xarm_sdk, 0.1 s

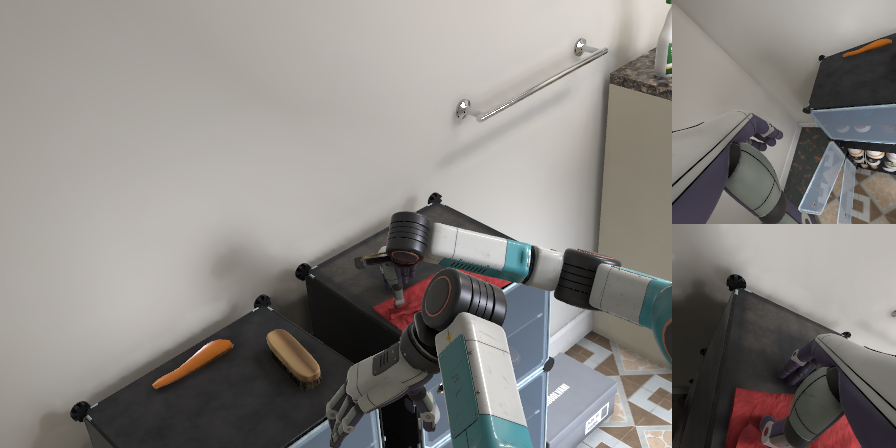R 524 -610 16, 1 0 -100, 21 -98 0, 50, tips 15 13 122, 21 77 123, 4 78 123, -13 77 120, -28 79 107. L 519 -33 248, 0 0 -100, -100 0 0, 93, tips 15 10 122, 21 -103 119, 4 -105 123, -13 -106 119, -28 -102 98. Camera 446 761 1057, 11 -84 -54, -99 -6 -10
right.set_servo_cartesian([523.5, -609.7, 15.7, 180.0, -0.5, 12.0])
right.set_gripper_position(452)
right.move_thumb(14.9, 12.8, 121.6)
right.move_index(21.1, 77.2, 123.0)
right.move_middle(4.0, 77.5, 122.5)
right.move_ring(-12.8, 77.5, 119.7)
right.move_little(-27.7, 78.8, 106.9)
left.set_servo_cartesian([519.2, -32.6, 248.4, 179.9, 0.0, -90.0])
left.set_gripper_position(850)
left.move_thumb(15.0, 9.7, 122.0)
left.move_index(21.2, -103.4, 119.0)
left.move_middle(4.0, -105.0, 122.9)
left.move_ring(-12.5, -105.6, 119.4)
left.move_little(-28.4, -101.5, 98.4)

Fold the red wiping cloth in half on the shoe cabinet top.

right.set_servo_cartesian([522.0, -609.0, 12.1, 179.9, -0.3, 12.0])
right.set_gripper_position(602)
right.move_thumb(14.9, 0.7, 121.5)
right.move_index(21.1, 83.6, 123.0)
right.move_middle(4.0, 83.6, 122.5)
right.move_ring(-12.8, 83.6, 119.7)
right.move_little(-27.6, 84.3, 105.8)
left.set_servo_cartesian([519.5, -32.9, 248.3, 179.9, 0.0, -90.0])
